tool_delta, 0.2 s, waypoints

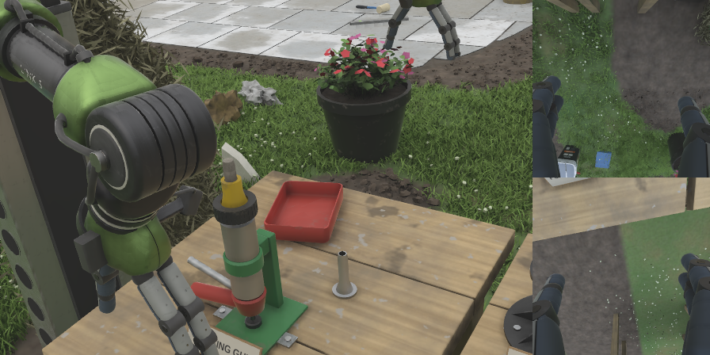R -161 411 457, 0 100 0, 76 0 -65, 126, tips 0 -75 146, 12 74 147, -12 74 147. L 275 412 1237, 0 100 0, -76 0 65, 126, tips 0 75 145, 12 -74 147, -12 -74 147. Camera 640, -5 48 87, 99 11 0

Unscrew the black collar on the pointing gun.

R499501500500500501500 L500500500500500501500t500495500i500505500m500505500
